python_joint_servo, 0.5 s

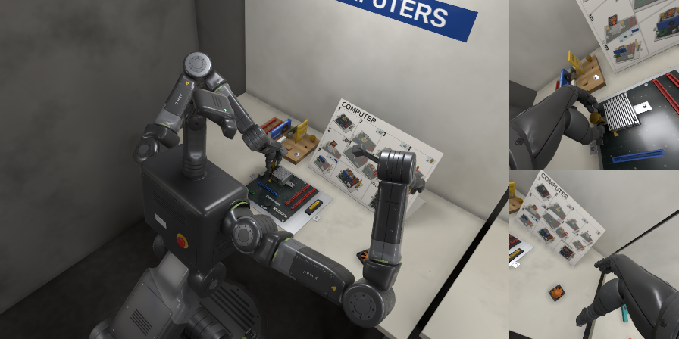R joints 150 86 -86 107 97 -107 22, 341 -446 333, 0 0 -100, 100 0 0, 96, tips 15 -12 123, 21 106 124, 4 106 125, -13 107 122, -28 104 102. L joints 130 18 -121 123 70 -71 120, 439 49 68, 0 0 -100, -98 -19 0, 34, tips 15 -22 124, 24 -72 126, 7 -71 125, -10 -40 66, -21 -39 59. Torso joints 204. Base. Camera -424 -666 1110, 53 49 -69, 69 -72 1
right.servo_j([2.611, 1.505, -1.508, 1.874, 1.688, -1.876, 0.389])
right.gripper.move(0.096)
right.move_thumb(0.015, -0.012, 0.123)
right.move_index(0.021, 0.106, 0.124)
right.move_middle(0.004, 0.106, 0.125)
right.move_ring(-0.013, 0.107, 0.122)
right.move_little(-0.028, 0.104, 0.102)
left.servo_j([2.272, 0.309, -2.120, 2.152, 1.218, -1.247, 2.090])
left.gripper.move(0.034)
left.move_thumb(0.015, -0.022, 0.124)
left.move_index(0.024, -0.072, 0.126)
left.move_middle(0.007, -0.071, 0.125)
left.move_ring(-0.010, -0.040, 0.066)
left.move_little(-0.021, -0.039, 0.059)
torso.move(0.204)
base.move(0.000, 0.000, 0.000)

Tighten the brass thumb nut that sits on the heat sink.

right.servo_j([2.612, 1.502, -1.508, 1.876, 1.689, -1.876, 0.393])
left.servo_j([2.156, 0.080, -2.032, 1.784, 1.700, -1.693, 2.732])
left.gripper.move(0.018)
left.move_thumb(0.015, -0.030, 0.124)
left.move_index(0.024, -0.065, 0.125)
left.move_middle(0.006, -0.065, 0.125)
